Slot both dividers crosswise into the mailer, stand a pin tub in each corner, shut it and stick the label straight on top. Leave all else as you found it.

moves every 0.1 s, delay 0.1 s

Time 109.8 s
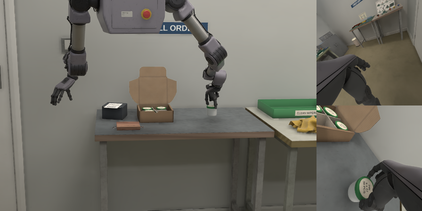C512 R580640895515599506459501591038t514509624i523580626m505545564r488541557l472539552e573553800 L365626853495599512573496569096t515512623i526395624m505394625r484394622l460398603e401568784

R449488511501490502500
R449486511502490502500
R450485510503490502500
R451483509503489501500
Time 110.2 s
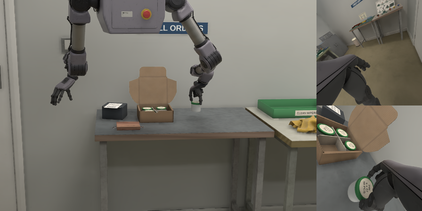C512 R555634900511599511444497582039t514509624i523580626m505545563r488542556l472540552e565560800 L365626853495599512573496569096t515512623i526395624m505394625r484394622l460398603e401568784

R449480508503489500500
R450479506503490500500
R450479503504490500500
R451482498503490499500
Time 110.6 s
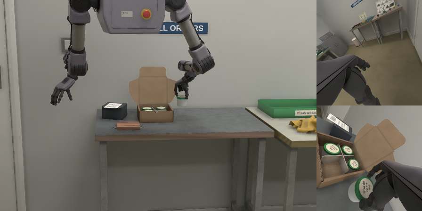C512 R535627903509598517432494573039t514509624i523580626m505545563r488542556l472540552e558564800 L365627853495599512573496569096t515512623i526395624m505394625r484394622l460398603e401568784

R456487493502491498500
R466494490501493498500
R473501486499494498500
R476507482497495497500
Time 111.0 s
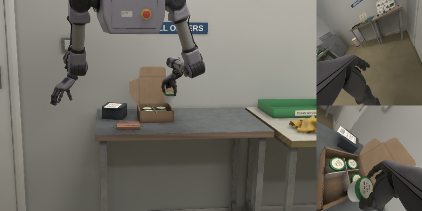C512 R517623900510597521424494564039t514509624i523580626m505545563r488542556l472540552e546569797 L365627853495599512573496569096t515512623i526395624m505394625r484394622l460398603e401568784

R481509483496496498500
R488508487497498499500
R494504493498499499500
R497502496
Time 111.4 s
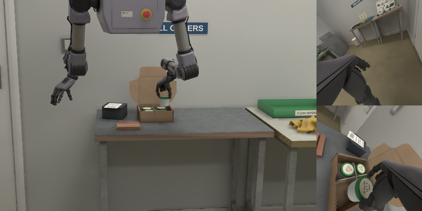C512 R510627893512598517420499561039t515509624i523580626m505545563r488542556l472540552e538572793 L365627853495599512573496569096t515512623i526395624m505394625r484394622l460398603e401568784

hold
hold
hold
R499503502
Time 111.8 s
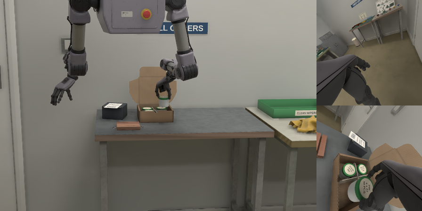C512 R510627892512598517420500560039t515509624i523580626m505545563r488542556l472540552e537573792 L365627853495599512573496569096t515512623i526395624m505394625r484394622l460398603e401568784

R498509502
R497518502
R498525501
R499527501
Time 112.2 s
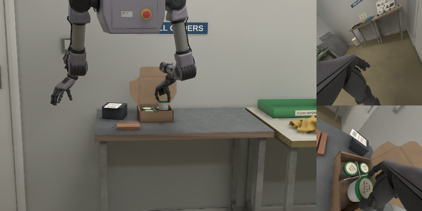C512 R509633893512598516420500560039t515509624i523580626m505545563r488542556l472540552e535573794 L365627853495599512573496569096t515512623i526395624m505394625r484394622l460398603e401568784

R500527500
R500523500
R500519500
R500513501
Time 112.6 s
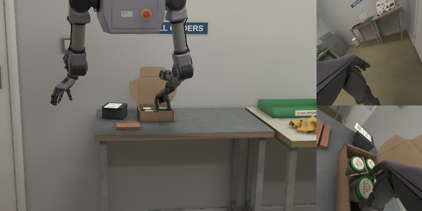C512 R509645893512598516420500560039t515509624i523580626m505545563r488542556l472540552e532573796 L365627853495599512573496569096t515512623i526395624m505394625r484394622l460398603e401568784

R500509500
R500504500
hold
R500499500
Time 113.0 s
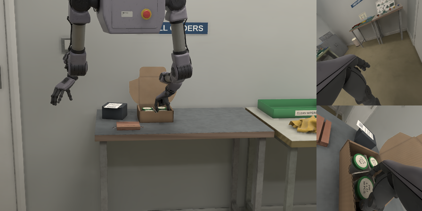C512 R509649893512598517420500560039t514509624i523580626m505545563r488542556l472540552e530573797 L365627853495599512573496569096t515512623i526395624m505394625r484394622l460398603e401568784

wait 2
Lm500507500r500502500
Lm500533494r502520501l502508504
Lm500556473r504552487l508536505
Li500501500m500552456r505563457l512560485
